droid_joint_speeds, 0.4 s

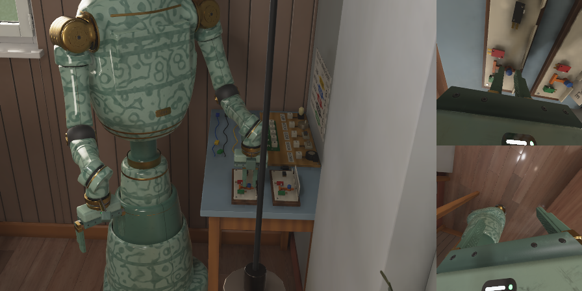R joints 9 4 17 94 138 126 118, 372 -360 62, 0 0 -100, 0 -100 0, 110. L joints 11 14 -24 93 56 -117 23, 374 193 42, 0 0 -100, 65 76 0, 22. Torso joints 463. Base. Camera 1459 -830 972, -69 56 -47, 62 78 2

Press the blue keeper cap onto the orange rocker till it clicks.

[0.00, 0.00, 0.00, 0.00, 0.00, 0.00, 0.00, 0.00, -0.01, -0.01, 0.02, 0.06, 0.05, -0.10, 0.05, 0.76, 0.000, 0.000, 0.000, 0.000]
